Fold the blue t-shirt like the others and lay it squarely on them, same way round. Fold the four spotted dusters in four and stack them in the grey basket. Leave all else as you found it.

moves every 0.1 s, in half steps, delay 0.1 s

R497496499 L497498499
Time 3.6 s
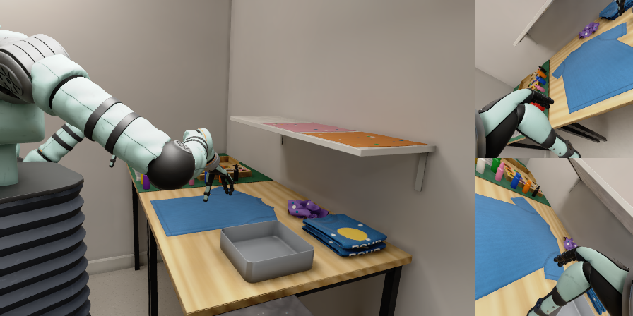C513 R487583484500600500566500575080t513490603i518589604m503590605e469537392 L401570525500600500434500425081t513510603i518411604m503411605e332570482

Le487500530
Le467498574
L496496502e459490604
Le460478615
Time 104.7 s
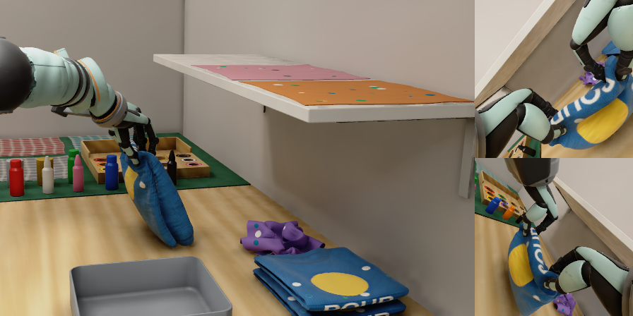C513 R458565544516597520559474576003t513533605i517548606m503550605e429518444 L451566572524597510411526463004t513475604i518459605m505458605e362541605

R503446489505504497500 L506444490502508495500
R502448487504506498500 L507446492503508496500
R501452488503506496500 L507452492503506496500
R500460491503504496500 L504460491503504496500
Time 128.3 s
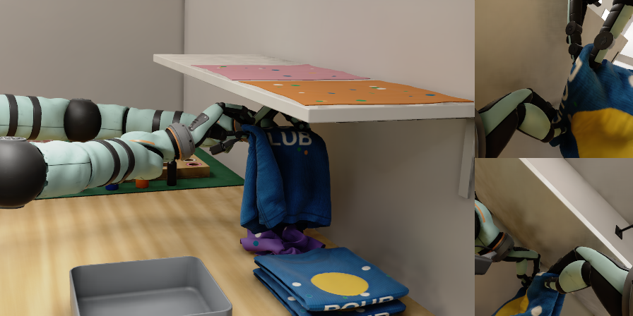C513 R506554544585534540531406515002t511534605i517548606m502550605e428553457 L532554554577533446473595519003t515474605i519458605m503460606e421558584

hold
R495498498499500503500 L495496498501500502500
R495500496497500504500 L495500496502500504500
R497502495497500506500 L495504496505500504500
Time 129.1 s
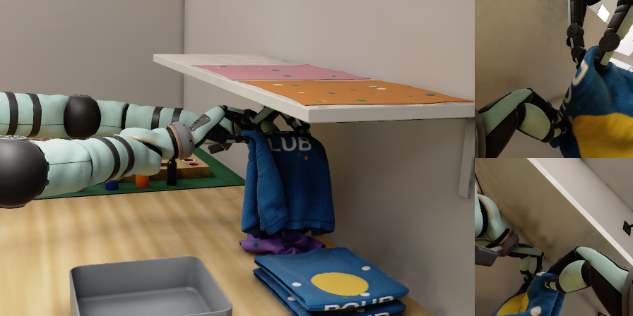C513 R506557544581545537541411519002t511534605i517548606m502550605e429551456 L532557554574542448466591524003t515474605i519458605m503460606e420555585

R496512497493502517500 L496512497511500512500
R496512497493502517500 L497512495509500513500
R496512497492500515500 L496512497509500513500
R495512496492500515500 L496508497508500512500
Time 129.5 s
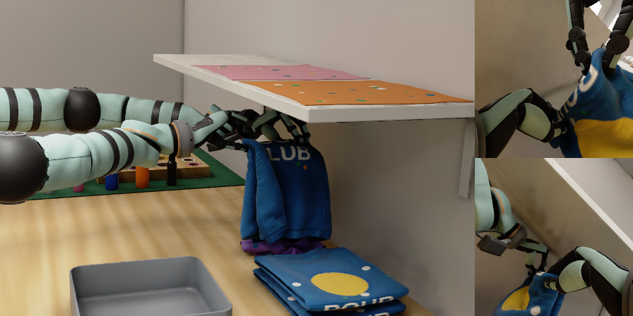C513 R506561544575557534552418523002t511534605i517548606m502550605e428550456 L532561554569553451457585530003t515474605i519458605m503460605e420551585

R495508496494500514500 L496506497507500510500
R496504497496500509500 L496504497505500506500
R496500497497500506500 L496502497503500505500
hold
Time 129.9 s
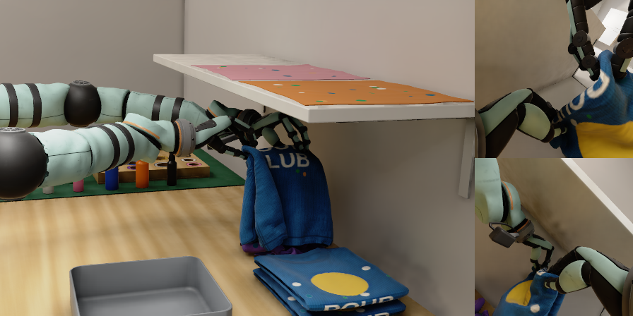C513 R506564544569565531559424526002t512534605i517548606m502550605e428549457 L532564555566559454452580534003t515474605i519459605m503460605e421549585

R495496496500500500500
hold
hold
hold
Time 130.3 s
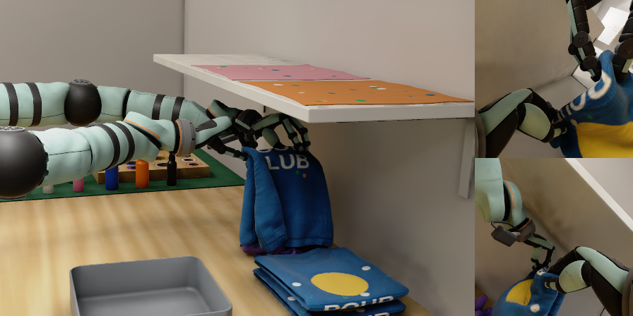C513 R506564544569566531560425527002t512534605i517548606m502550605e428549457 L532564555565560454451580534003t515474605i519459605m503460605e421549585

hold
hold
L496496497
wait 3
B501497500
B505486500
B511471499
L502496486 B515460498
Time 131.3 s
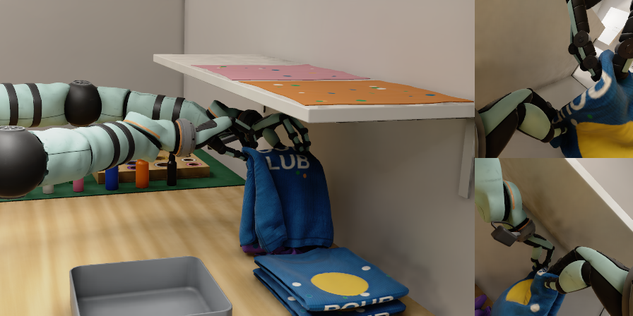C513 R507564542569566530560425527002t512534605i517548606m502550605e431549450 L533564552565560453451580534003t515474605i519459605m503460605e423549578

B516456498
B515459498
B511469499
B506484500
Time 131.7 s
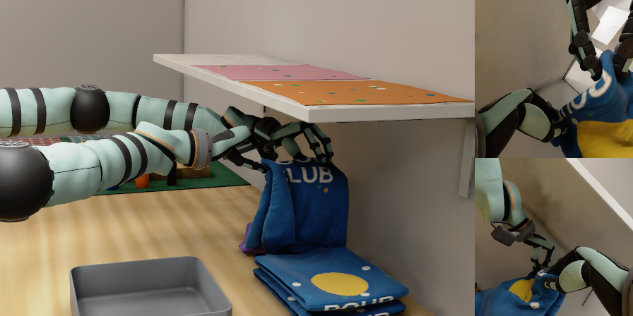C513 R515564519569566531560424526002t512534605i517548606m502550605e437549433 L542564529565561454451580535003t515474605i519459605m503460605e430549561

hold
hold
hold
hold
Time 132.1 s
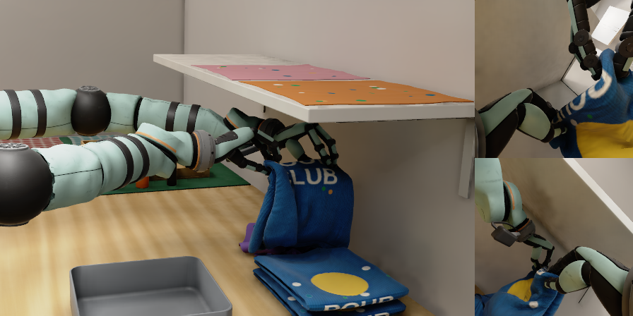C513 R515564520569566530560424527002t512534605i517548606m502550605e437549432 L541564530565560453451580534003t515474605i519459605m503460605e430549560

hold
hold
hold
hold
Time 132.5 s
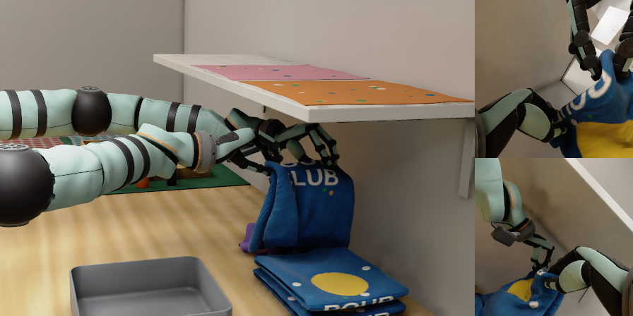C513 R515564518569566530560424526002t512534605i517548606m502550605e437549432 L542564529565560453451580535003t515474605i519459605m503460605e431549560

hold
hold
R498496492500502500500 L496496493
R499496489501504502500 L497496490
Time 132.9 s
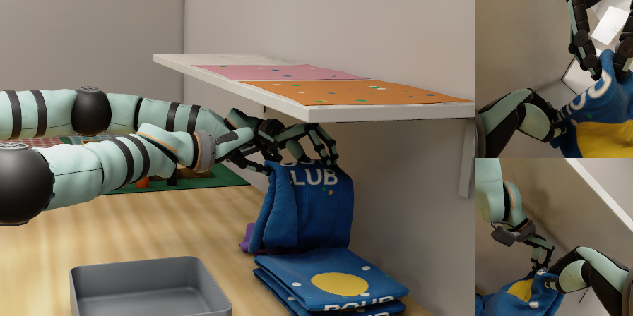C513 R515564519569566530560425526002t512534605i517548606m502550605e437549432 L542564529565560453451580535003t515474605i519459605m503460605e430549560

R499498485499506503500 L501496484501498502500
R501498479497510504500 L502498478504498503500
R503500476498514505500 L504500473504498503500
R506502472498514505500 L505502470502498504500
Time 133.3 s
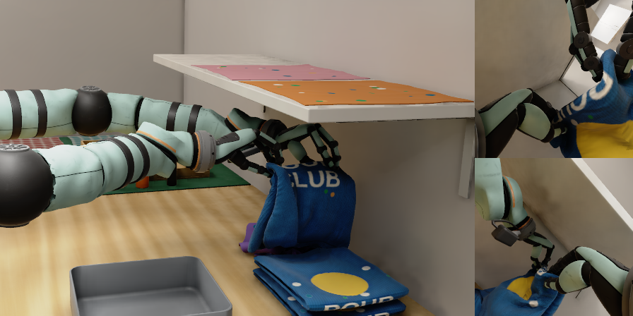C513 R516564515569568525564426523002t511534605i517548606m502549605e437550432 L543565526564562455450579535003t515474605i519459605m503460605e432548558

R506504472498514505500 L504502469503498505500
R506504472497516508500 L505502470505496504500
R506506472497514511500 L506504472505496506500
R505506475498512513500 L506506472507498510500
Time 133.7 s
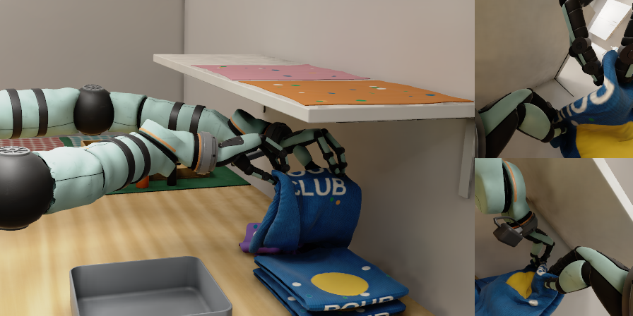C513 R518566510568572516570430517002t511534605i517547606m502549605e437550432 L545566520563565458446576536003t515474605i519459605m503460605e434547555

R506508472498512513500 L506508472507498510500
R505508475498512513500 L504508473506496508500
R504508478498510510500 L503510476506496508500
R503508480498510510500 L503506480505498509500
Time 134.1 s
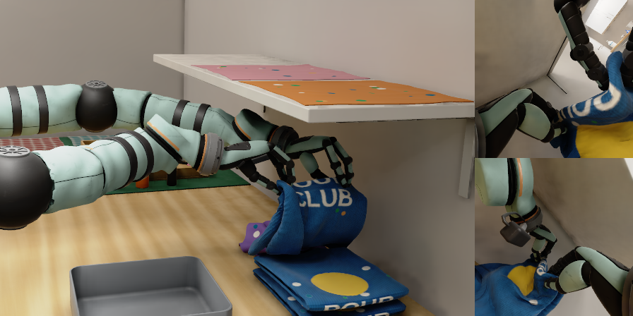C513 R520569505562578509577438511002t511534605i517547606m502549605e437550432 L547569514559571462440570539003t515474605i519459605m503460605e436544551

R502506486 L502504486504498507500
R497500490499504503500 L497500490
R496498493
L496496497
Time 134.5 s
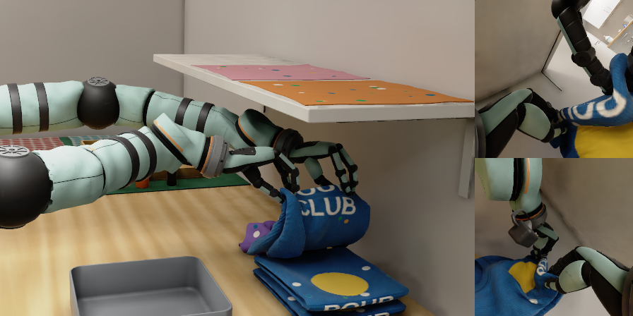C513 R521571502559581506580441508002t511534605i517547606m502549605e436550433 L548571512557574465437567539003t515474605i519459605m503460605e437543549

hold
hold
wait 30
R495494496 L495494498
R495492496 L495492498
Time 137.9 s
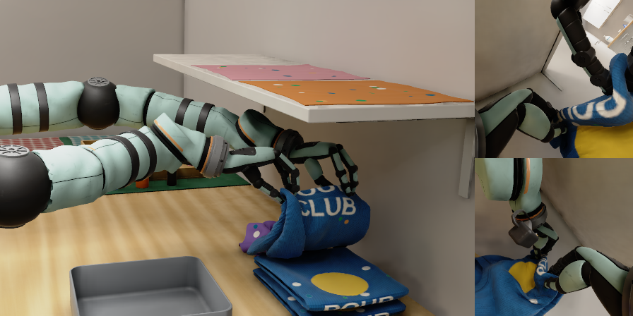C513 R521571502559581506580441508002t511534605i517547606m502549605e436550433 L548571512557574465437567539003t515475605i519459605m503460605e437543549

R494492497e508504498 L495492496e506506499
Re517514493 L495492496e506510508
Re521526493 Le506512512
Re523526493 Le506508512
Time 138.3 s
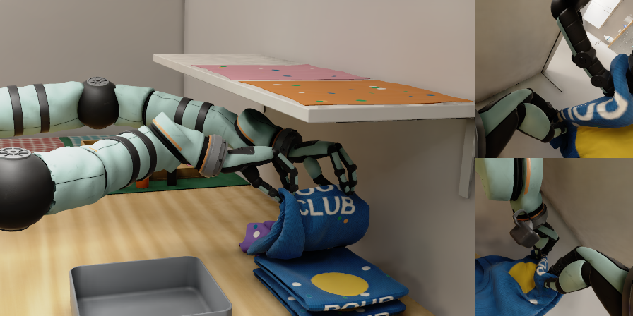C513 R521571502559581506580441508002t511534605i517547606m502549605e440553432 L547571512557574465437567539003t515475605i519459605m503460605e437544551

Re524530494 Le506510512
Re522532495 L495490498e507512510
Re521530498 L495492498e507514505
R496494497e518528500 L496494497e508514503
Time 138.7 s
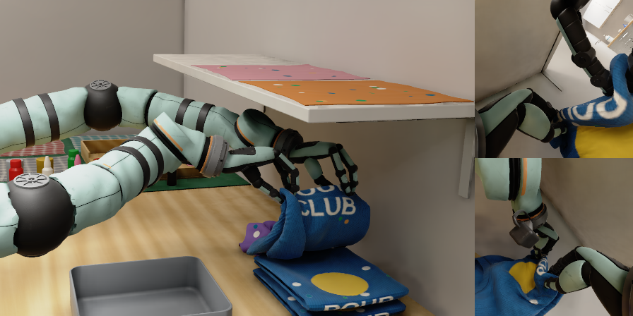C513 R521571502559581506580441508002t511534605i517547606m502549605e445560429 L548571512557574465437567539003t515475605i519459605m503460605e438546555

R496496497500500500500e514524502 L496496497e509514500
R497498495e510518502 L497496499e508514498
Re506514503 L496496497
hold
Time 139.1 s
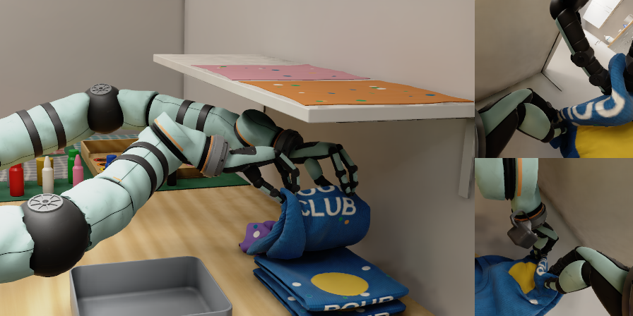C513 R521571502559581506580441508002t511534605i517547606m502549605e448564429 L548571512557574465437567539003t515474605i519459605m503460605e438547557

hold
R496498497
hold
hold
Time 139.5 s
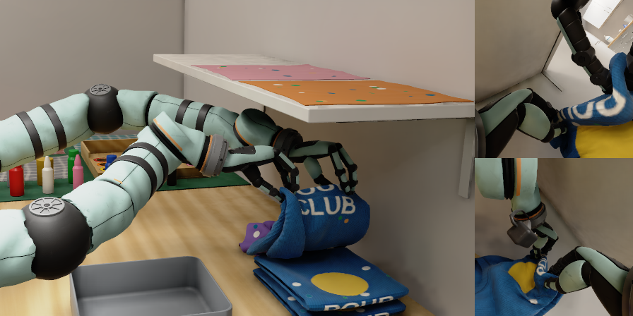C513 R521571502559581506580441508002t511534605i517547606m502549605e448564429 L547571512557574465437567539003t515474605i519459605m503460605e438547557

hold
hold
hold
R495496503 L496496502 B500500499
R494498510500498500500 L493496513500498500500 B500500496
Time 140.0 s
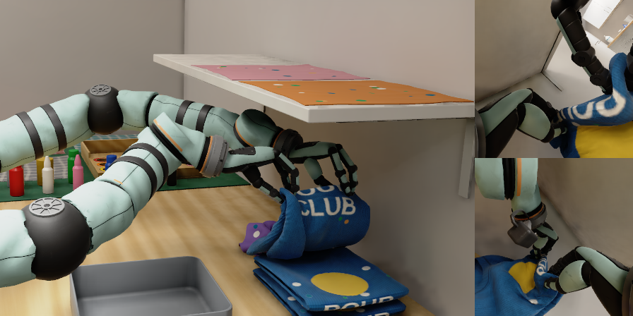C513 R521571502559581506580441508002t511534605i517547606m502549605e448564429 L547571512557574464437567539003t515474605i519459605m503460605e438547557

R492498515500496500500 L490496519 B500500492
R491496514 L492496515500498500500 B500500492
L495496507
L496498502
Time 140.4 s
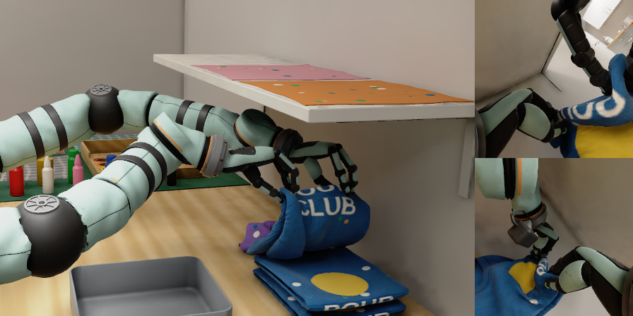C513 R521571502559581506580441508002t511534605i517547606m502549605e446563430 L548571512557574464437567540003t515474605i519459605m503460605e438547557

R496498497
R496498497
hold
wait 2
R497498495 L497498495
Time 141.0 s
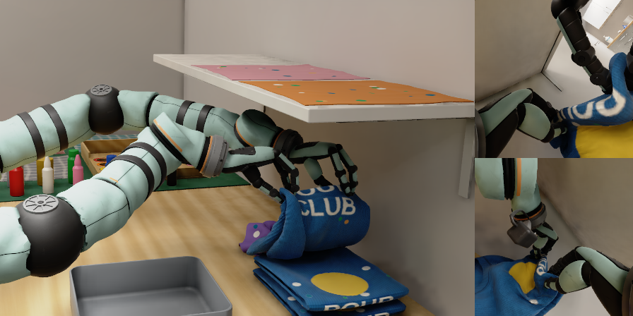C513 R521571502559581506580441508002t511534605i517547606m502549605e446564430 L547571512557574464437567539003t515474605i519459605m503460605e438547557

R500500491499500503500 L498500492501500502500
R502504486500502504500 L502504487502500504500
R503508480499502507500 L506506481505500504500
R506510477500502509500 L507510478505500506500
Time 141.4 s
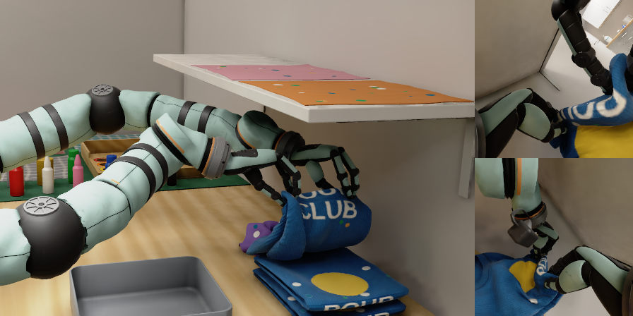C513 R522573500556583505582444508002t511534605i517547606m502549605e447564429 L548573510555576465436565541003t515475605i519459605m503460605e440547554

R508512476500502509500 L507510474506500508500
R507512474498504510500 L507510474506500508500
R507512474498504510500 L508510476504502507500
R506514477499502512500 L508514476504502507500
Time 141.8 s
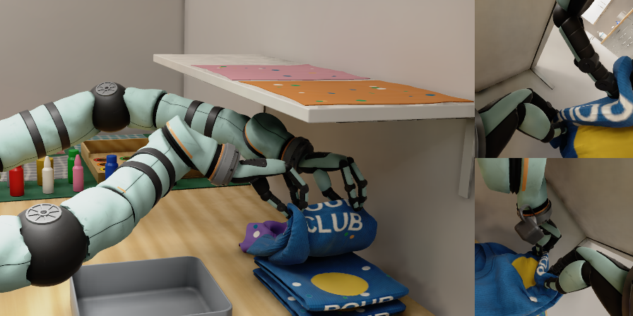C513 R524576495550587503586450506002t511534605i517547606m502549605e448565426 L551576505550580468432560543003t515475605i519459605m503460605e443545548

R508516476499502512500 L507514474506500508500
R507514474498504510500 L507514474506500508500
R505514475500504509500 L507512474506500508500
R505514475501502511500 L506514477506500508500
